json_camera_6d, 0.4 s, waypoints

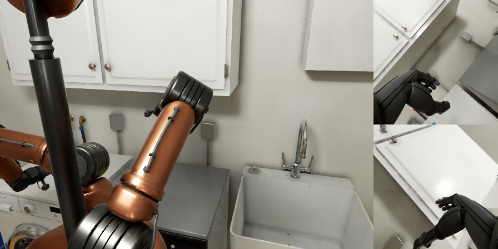R -54 -99 1093, 11 25 96, 4 -97 25, 81, tips 13 -10 103, 18 89 104, 3 89 105, -11 90 102. L -555 220 1226, 32 50 81, -32 86 -40, 40, tips 13 -13 104, 18 -66 105, 3 -66 105, -11 -66 102. Camera 1629, -2 -94 -33
{"right": {"position": [-0.054, -0.099, 1.093], "rotation": [-0.993, -0.010, 0.118, 0.039, -0.967, 0.251], "gripper": 0.081, "thumb": [0.013, -0.010, 0.103], "index": [0.018, 0.089, 0.104], "middle": [0.003, 0.089, 0.105], "ring": [-0.011, 0.090, 0.102]}, "left": {"position": [-0.555, 0.220, 1.226], "rotation": [0.891, 0.135, -0.432, -0.324, 0.858, -0.399], "gripper": 0.040, "thumb": [0.013, -0.013, 0.104], "index": [0.018, -0.066, 0.105], "middle": [0.003, -0.066, 0.105], "ring": [-0.011, -0.066, 0.102]}}

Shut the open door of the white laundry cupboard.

{"right": {"position": [-0.058, -0.075, 1.068], "rotation": [-0.993, -0.009, 0.116, 0.039, -0.966, 0.257], "gripper": 0.081, "thumb": [0.013, -0.010, 0.104], "index": [0.018, 0.089, 0.104], "middle": [0.003, 0.090, 0.105], "ring": [-0.011, 0.090, 0.102]}, "left": {"position": [-0.555, 0.220, 1.226], "rotation": [0.892, 0.136, -0.432, -0.324, 0.857, -0.400], "gripper": 0.041, "thumb": [0.013, -0.013, 0.104], "index": [0.018, -0.066, 0.105], "middle": [0.003, -0.065, 0.105], "ring": [-0.011, -0.066, 0.102]}}
